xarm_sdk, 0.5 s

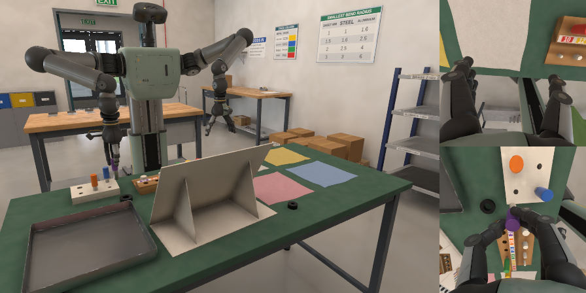R 471 -300 146, -1 -1 -100, -100 -1 1, 17, tips 0 -18 144, 23 5 146, 0 17 146, -23 88 141. L 427 229 195, 0 0 -100, 0 -100 0, 126, tips 0 76 145, 23 -74 147, 0 -74 147, -23 -74 147. Base. Camera 1600 -456 537, -82 48 -30, 50 86 0
right.set_servo_cartesian([471.2, -300.3, 146.1, 179.5, -0.5, -89.3])
right.set_gripper_position(117)
right.move_thumb(0.0, -18.0, 144.4)
right.move_index(23.0, 4.8, 145.7)
right.move_middle(0.0, 17.1, 146.4)
right.move_ring(-23.0, 87.6, 141.0)
left.set_servo_cartesian([427.4, 228.7, 195.2, -180.0, 0.1, 0.0])
left.set_gripper_position(850)
left.move_thumb(0.0, 75.7, 144.9)
left.move_index(23.0, -74.0, 146.6)
left.move_middle(0.0, -74.0, 146.6)
left.move_ring(-23.0, -74.0, 146.6)
base.move(0.0, 0.0, 0.0)

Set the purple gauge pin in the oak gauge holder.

right.set_servo_cartesian([496.9, -239.1, 144.4, 179.5, -1.2, -89.3])
right.set_gripper_position(16)
right.move_thumb(0.0, -9.9, 141.1)
right.move_index(23.0, 0.8, 143.5)
right.move_middle(0.0, 6.7, 142.5)
right.move_ring(-23.0, 89.2, 140.2)
left.set_servo_cartesian([427.3, 228.7, 195.0, -180.0, 0.1, 0.0])
base.move(-0.1, 0.2, 0.0)
